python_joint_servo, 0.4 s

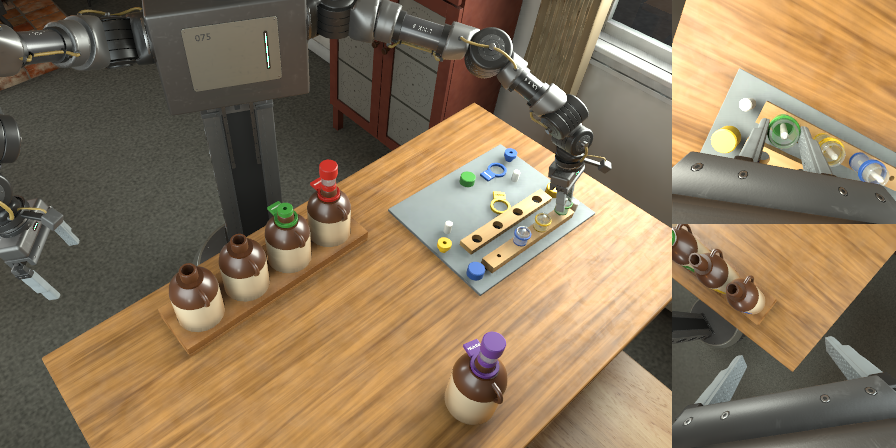R joints 127 39 -133 73 -69 42 -131, 602 -394 389, 6 25 -97, 97 -26 0, 110. L joints 80 62 -123 36 -46 24 -64, 471 789 85, 17 13 -98, 60 -80 0, 41. Torso joints 760. Base. Camera 1334 -84 1234, -63 17 -76, 26 96 0
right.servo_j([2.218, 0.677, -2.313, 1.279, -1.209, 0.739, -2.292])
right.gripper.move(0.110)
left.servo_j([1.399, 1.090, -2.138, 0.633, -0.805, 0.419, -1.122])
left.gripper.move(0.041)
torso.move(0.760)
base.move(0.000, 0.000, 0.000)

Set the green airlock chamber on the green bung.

right.servo_j([2.218, 0.676, -2.314, 1.276, -1.209, 0.740, -2.294])
left.servo_j([1.646, 1.246, -2.046, 1.134, -1.028, 0.073, -0.992])
left.gripper.move(0.035)
